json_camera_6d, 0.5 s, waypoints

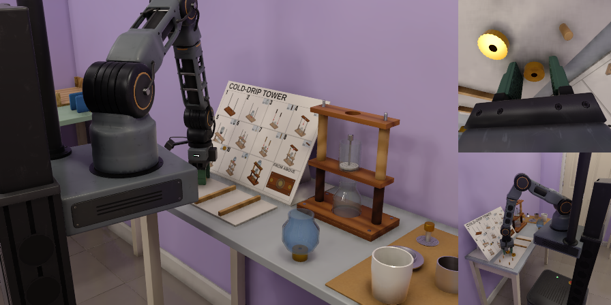R -83 75 1500, 2 94 33, 16 -33 93, 44. Base. Camera 588, -2 -94 -33
{"arm": {"position": [-0.083, 0.075, 1.500], "rotation": [-0.986, -0.034, 0.160, 0.162, -0.332, 0.929], "gripper": 0.044}, "base": [0.000, 0.000, 0.000]}

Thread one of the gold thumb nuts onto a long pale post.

{"arm": {"position": [-0.083, 0.074, 1.500], "rotation": [-0.986, -0.034, 0.160, 0.162, -0.332, 0.929], "gripper": 0.002}, "base": [0.000, 0.000, 0.000]}
